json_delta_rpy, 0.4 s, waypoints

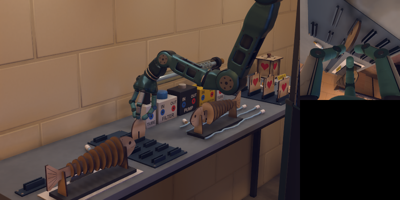R 458 -269 115, 27 20 -94, -60 80 0, 22, tips 0 -19 153, 17 10 152, -17 10 152. Base. Camera 781 1484 711, -20 -94 -29, -98 20 0

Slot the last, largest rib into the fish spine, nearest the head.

{"arm": {"position": {"x": 0.2, "y": -0.3, "z": -15.4}, "rotation": {"roll": -0.1, "pitch": -0.1, "yaw": 0.0}, "grip": 0.06, "thumb": {"thumb_x": 0.0, "thumb_y": 8.3, "thumb_z": 0.0}, "index": {"index_x": -6.0, "index_y": -3.1, "index_z": 0.1}, "middle": {"middle_x": 6.0, "middle_y": -3.2, "middle_z": 0.1}}, "base": {"forward": -0.3, "left": 0.0, "turn_left": 0.0}}
